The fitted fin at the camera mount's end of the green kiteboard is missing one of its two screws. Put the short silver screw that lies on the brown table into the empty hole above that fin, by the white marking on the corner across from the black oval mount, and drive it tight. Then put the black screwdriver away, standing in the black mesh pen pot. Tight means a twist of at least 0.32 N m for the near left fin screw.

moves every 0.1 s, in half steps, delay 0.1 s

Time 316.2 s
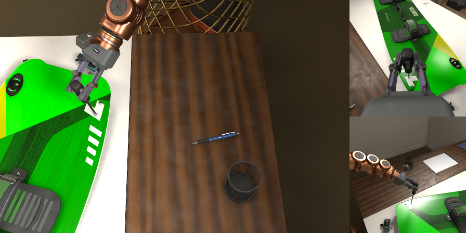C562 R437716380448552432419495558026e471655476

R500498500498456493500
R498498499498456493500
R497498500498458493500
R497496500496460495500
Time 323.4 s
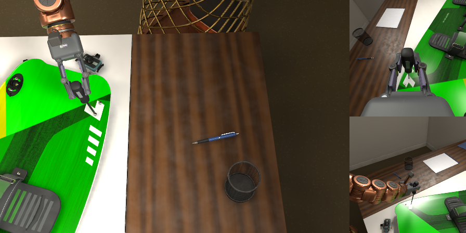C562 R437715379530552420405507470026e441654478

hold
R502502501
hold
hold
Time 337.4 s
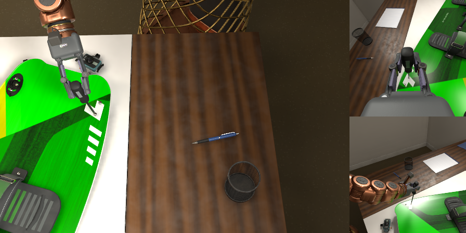C562 R437716380529552420405507470026e441654478

R499510504498484496500
R502508501
R502506501
hold
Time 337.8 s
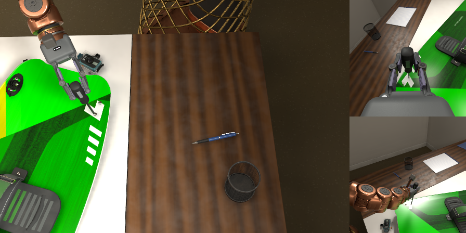C562 R436717380541549424410509457026e435659476

hold
hold
R506502499
R508502499
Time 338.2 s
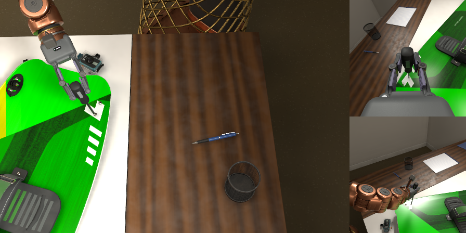C562 R436717380541549424410509457026e435659476

R506502499
R500502500
hold
hold
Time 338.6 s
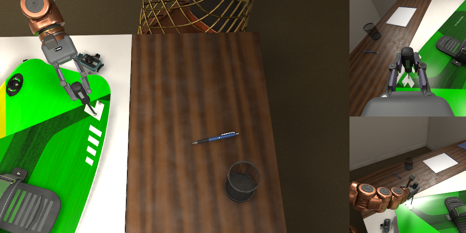C562 R437717380542549424410509457026e435659476

hold
hold
R500502500502516501500
R500502500500532503500
R500502500501540506500
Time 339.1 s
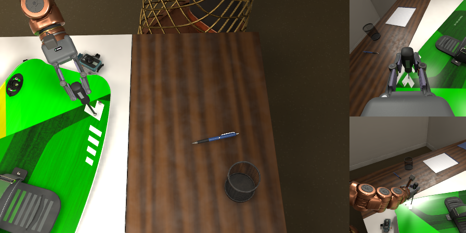C562 R437717380538550422409509461026e437658477

R498502499502542504500
R498500499504542505500
R498502499502542504500
R500500500502540504500
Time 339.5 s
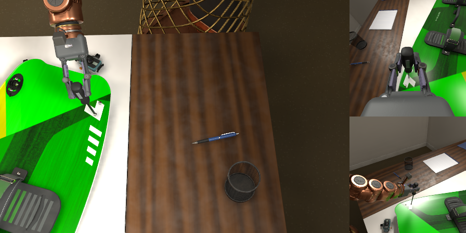C562 R437718380513551415401505488026e446652481

R498500499502540504500
R500500500502538504500
R500502500502534504500
R500506503503534502500
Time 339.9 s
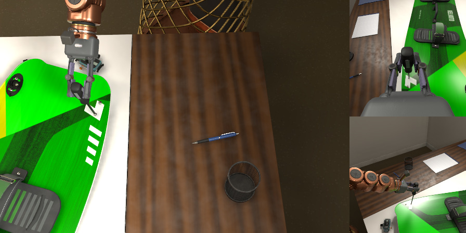C562 R437717380488552415401502515026e453653484

R499506502503538502500
R499504502502540504500
R502504501504542505500
R499500502502544504500
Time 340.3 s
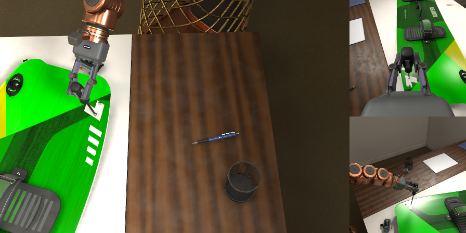C562 R437718380467552421408498538026e459661485

R497500500501544506500
R497502500501544506500
R497502500501544506500
R498502503501544506500e581482426
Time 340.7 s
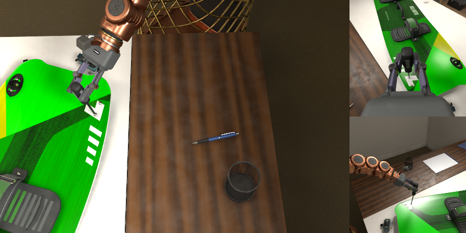C562 R437718380444552436423494563026e474662476

R499502502501542506500
R496506502501544506500
R500502503502544507500
R502498501501538506500e577532438
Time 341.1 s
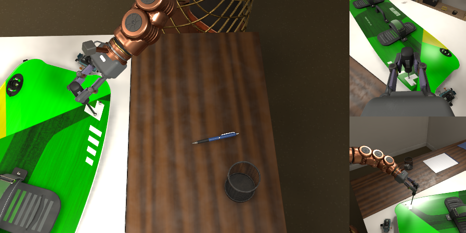C562 R436718380425550456445491583026e491661462

R504492501
R503490500500502500500
R499488502498484496500
R497492500499468494500
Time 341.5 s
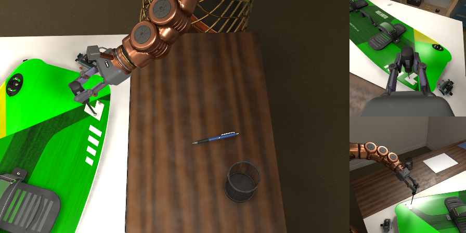C562 R437717380418548468458489590026e500665455

R497498500498460493500
R497498500499460492500
R498498499499458492500
R499500502500458493500
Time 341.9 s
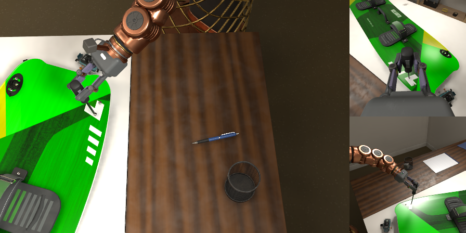C562 R437716380430550449437492578026e485658466

R497500500499458492500
R497500500499458492500
R496498502498458493500
R499498502498458493500
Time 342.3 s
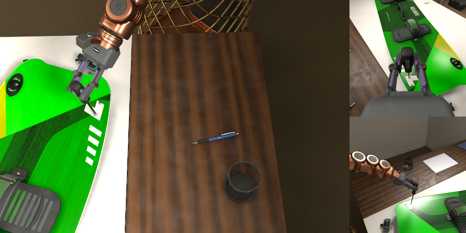C562 R437716380450552431418495557026e470655476

R497500500498458493500
R496498499498458493500
R494496501496458495500
R496496502496458495500
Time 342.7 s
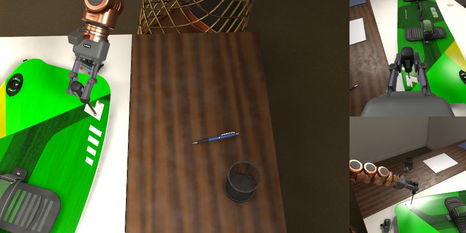C562 R437716380474553419405499531026e458653483

R496498502498458493500
R498502503499456492500
R496504502498456493500
R496498502496458492500
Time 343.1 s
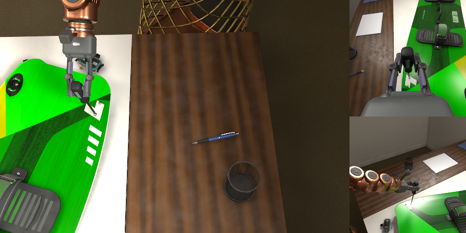C562 R437716380500553415400503502026e451650482

R497500500496458492500
R496500502496458495500
R496498502496458495500
R499506502496464495500
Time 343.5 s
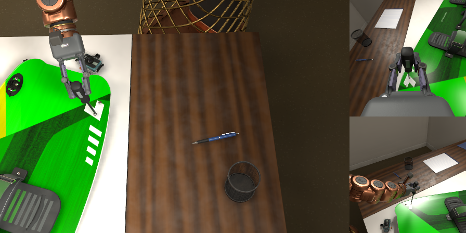C562 R437716380527551418404507473026e442654479

R496508502496478495500
R496508502
R499506502
hold
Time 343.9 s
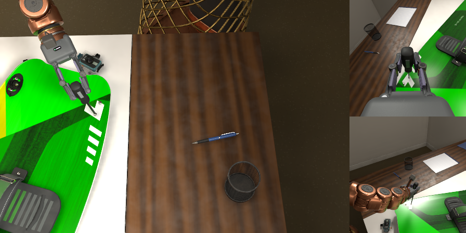C562 R437717380542549424410510457026e435660476

hold
hold
R497502500
R494502501
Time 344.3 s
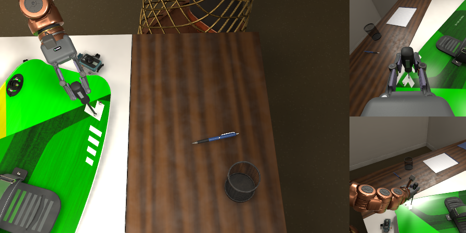C562 R437717380542549424410510457026e435660476

R496502499
R500502500
hold
hold
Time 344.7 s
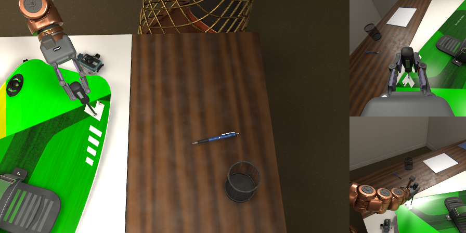C562 R436717380542549424410510457026e435660476

hold
R496502499
R494502498
R496502499
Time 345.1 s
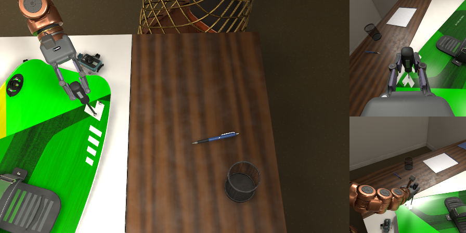C562 R436717380542549424410511457026e435660476

hold
R500502500
R500502500
hold
